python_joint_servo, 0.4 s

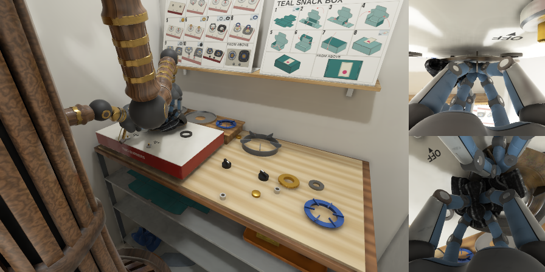R joints 10 5 -16 104 8 -111 16, 548 -172 962, -6 10 -99, 99 -12 -7, 19, tips 0 -21 176, 23 -6 176, 5 17 175, -18 1 175. L joints 1 -22 -32 104 -24 -27 -29, 525 -86 943, 79 -33 -52, -7 79 -61, 1, tips 0 12 174, 9 -1 179, -1 -9 178, -9 2 179. Torso joints 615. Base. Camera -374 -473 1362, 88 11 -47, 12 -99 -1
right.servo_j([0.171, 0.086, -0.271, 1.814, 0.141, -1.937, 0.272])
right.gripper.move(0.019)
right.move_thumb(0.000, -0.021, 0.176)
right.move_index(0.023, -0.006, 0.176)
right.move_middle(0.005, 0.017, 0.175)
right.move_ring(-0.018, 0.001, 0.175)
left.servo_j([0.026, -0.375, -0.557, 1.812, -0.423, -0.476, -0.514])
left.gripper.move(0.001)
left.move_thumb(0.000, 0.012, 0.174)
left.move_index(0.009, -0.001, 0.179)
left.move_middle(-0.001, -0.009, 0.178)
left.move_ring(-0.009, 0.002, 0.179)
torso.move(0.615)
base.move(0.000, 0.000, 0.000)

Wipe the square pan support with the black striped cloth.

right.servo_j([0.129, 0.116, -0.295, 1.852, 0.083, -1.917, 0.403])
right.gripper.move(0.004)
right.move_thumb(0.000, 0.011, 0.152)
right.move_index(-0.025, 0.000, 0.137)
right.move_middle(0.000, -0.027, 0.135)
right.move_ring(0.025, 0.000, 0.136)
left.servo_j([0.028, -0.374, -0.558, 1.807, -0.423, -0.485, -0.513])
left.gripper.move(0.000)
left.move_thumb(0.000, -0.015, 0.152)
left.move_index(-0.042, 0.000, 0.127)
left.move_middle(0.000, 0.040, 0.128)
left.move_ring(0.041, 0.000, 0.127)
base.move(0.000, 0.000, 0.001)
